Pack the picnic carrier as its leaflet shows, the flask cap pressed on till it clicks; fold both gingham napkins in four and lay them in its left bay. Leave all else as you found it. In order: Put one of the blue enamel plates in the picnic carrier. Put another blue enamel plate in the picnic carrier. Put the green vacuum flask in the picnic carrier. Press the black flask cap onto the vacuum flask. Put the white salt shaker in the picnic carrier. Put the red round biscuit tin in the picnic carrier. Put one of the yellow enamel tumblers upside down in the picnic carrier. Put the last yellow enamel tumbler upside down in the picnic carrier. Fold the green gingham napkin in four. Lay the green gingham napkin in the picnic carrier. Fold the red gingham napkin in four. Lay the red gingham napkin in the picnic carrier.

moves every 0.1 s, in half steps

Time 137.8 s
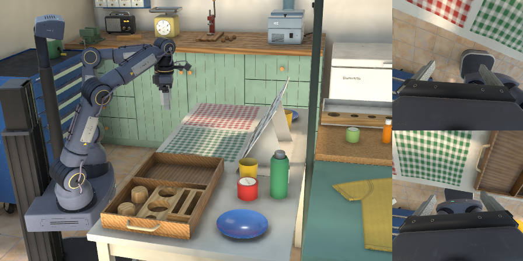C523 R466659696500600500500500400110e405631658 L455683780500600500500500400110e377628779

R498498499 L498498499
R498496499 L498496499
R498490499e500492500 L498490499e502492500
R498482499e500482500 L500482498e502482500
R498474499e500472498 L500472498e502472500
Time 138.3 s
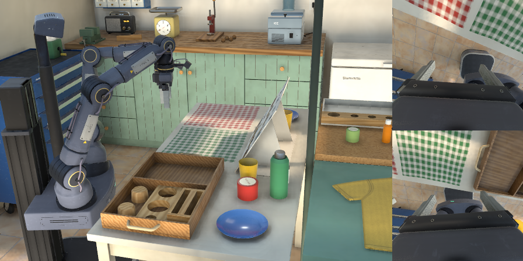C523 R466656696500600500500500400110e405629659 L455680780500600500500500400110e377626779

R498466499e500466500 L498466499e500466500
R500456498e502460500 L498456499e500460500
R498450499e503458503 L498450499e500456500
R498446499e505460505 L498444499e502456500
R498448499e503458503 L498448499e502456500
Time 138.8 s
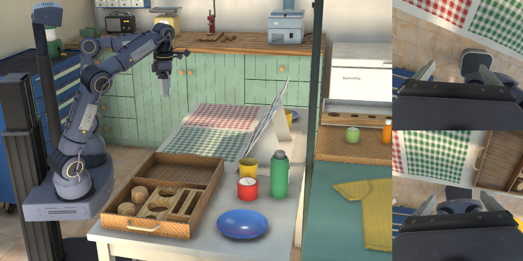C523 R466644696500600500500500400110e406619659 L455668780500600500500500400110e377616779

R498454499e502458501 L498454499e502458500
R498456499e500458500 L500456498e502458500
R498456499e500458502 L500456498e502458500
R500454498e500456502 L498454499e502456500
R498458499e500456498 L498456499e500456500
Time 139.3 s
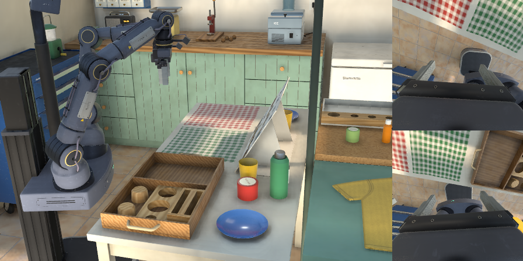C523 R466632696500600500500500400110e406608659 L455656780500600500500500400110e377605779

R498458499e500458498 L498456499e500458500
R497458497e500458500 L498458499e502458500
R498454499e502458501 L498454499e502458500
R498456499e502458500 L498456499e502458501
R498456499e500456500 L498456499e500456502
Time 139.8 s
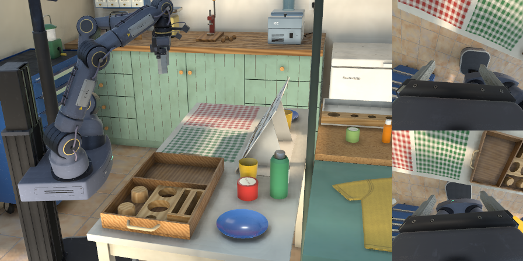C523 R466621696500600500500500400110e406597659 L455645780500600500500500400110e377593779

R498458499e500458500 L498458499e502458500
R498456499e500458500 L500456498e502456500
R498454499e502458500 L498454499e502456500
R497454497e502458501 L498454499e502456500
R497456497e500458500 L498456499e500458500
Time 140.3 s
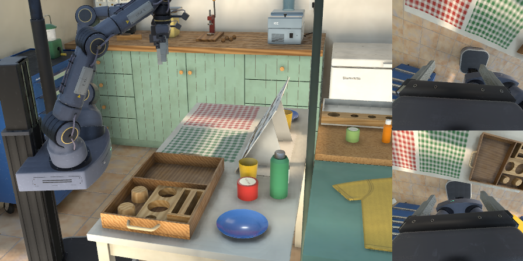C523 R466609696500600500500500400110e406585659 L455634780500600500500500400110e377582779

R498458499e500458500 L497456497e502458500
R498458499e500458500 L498456499e502458500
R498458499e500458500 L498456499e502458500
R498460499e500458500 L498460499e502458500
R498454499e502458501 L498456499e502458500
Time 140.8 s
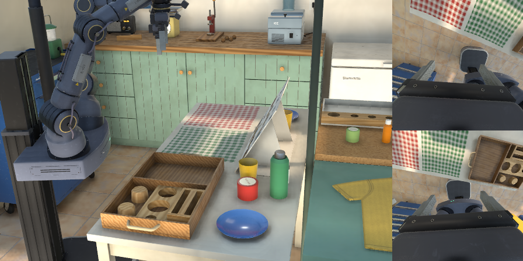C523 R466599696500600500500500400110e406574659 L455623780500600500500500400110e377571779

R497454497e502458500 L498454499e502458501
R497458497e500458500 L498456499e502458501
R498456499e500458500 L497456497e502458500
R498458499e500458500 L497458497e502458500
R498464499e499456496 L498462499e500456500
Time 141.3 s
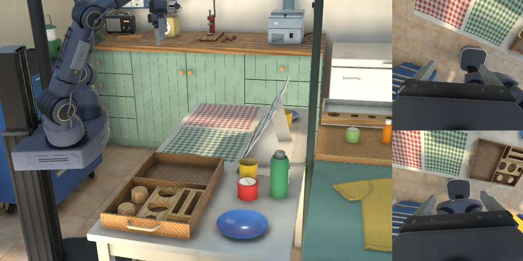C523 R466588696500600500500500400110e406563659 L455611780500600500500500400110e377560779

R498472499e497458495 L498472499e500460500
R497482497e497474497 L498482499e502474500
R497490497e500490500 L498490499
hold
hold
hold
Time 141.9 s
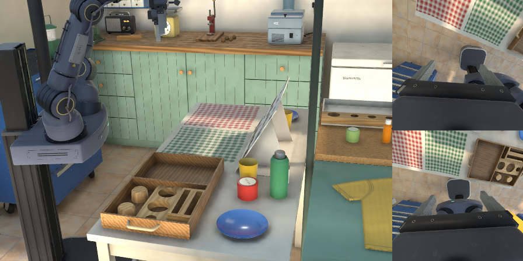C523 R466585696500600500500500400110e405557658 L455609780500600500500500400110e377554779

B504497494
B514489481
B526478465
B536469452
B541464443
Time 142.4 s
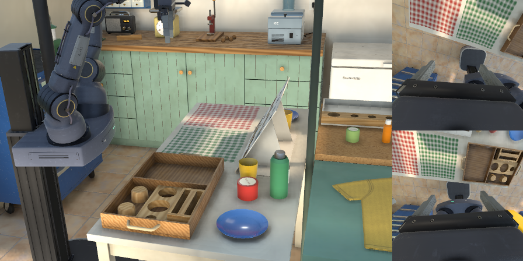C523 R474584678500600500491500400110e410557646 L471609763500600500491500400110e393554769

B543462440
B540465444
B533471453
B522481468
B511491484
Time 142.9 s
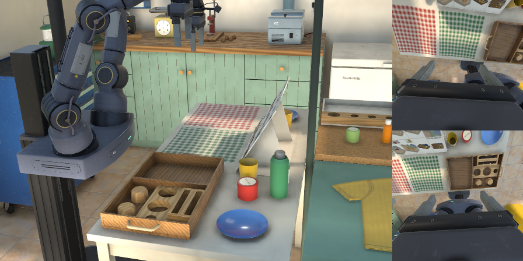C523 R487585639500600500473500404110e417557620 L498609723499600500473500404110e422554744

hold
hold
hold
hold
hold
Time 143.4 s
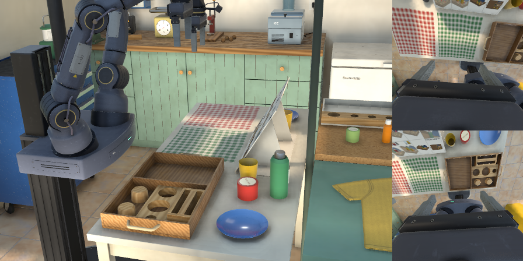C523 R487585639500600500473500404110e418557619 L499609723500600500472500404110e423554743

hold
hold
hold
hold
L511514510499490496460
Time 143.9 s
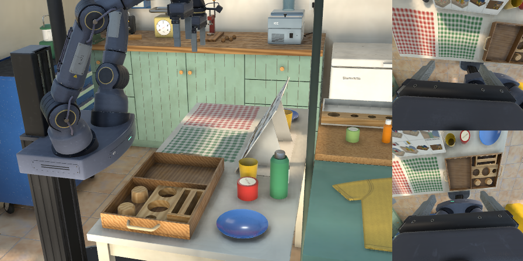C523 R487584639500600500473500404110e418557619 L499609723500600500472500404110e423554743

L526532522496480491460
L543554539495466487460
L556570550492456484500
L568582559491448480460
L572584564492446477460
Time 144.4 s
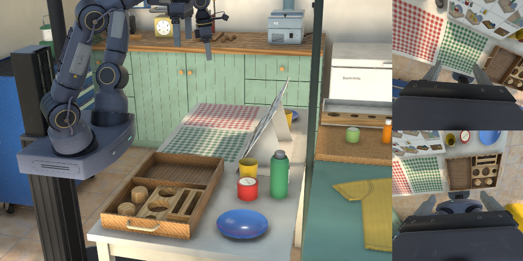C523 R487584639500600500473500404110e418557619 L511624733512599496504496400070e427555743

L572586564492444475460
L572584564490446476460
L572584564488446478460
L574586566488446476472
L572582564486448477500
